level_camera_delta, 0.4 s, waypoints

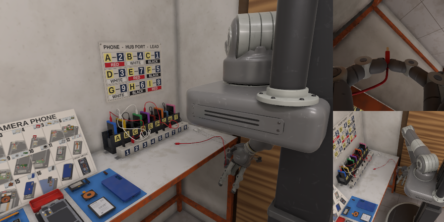R 278 571 936, -45 75 48, -19 44 -88, 1, tips 0 -15 157, 30 126 155, 0 9 160, -30 106 171. Base. Camera 1267, -1 27 96, 100 4 0

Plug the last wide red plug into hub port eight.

R499368499492513502499t500513492i500499501m500480486r500506496 B500500500
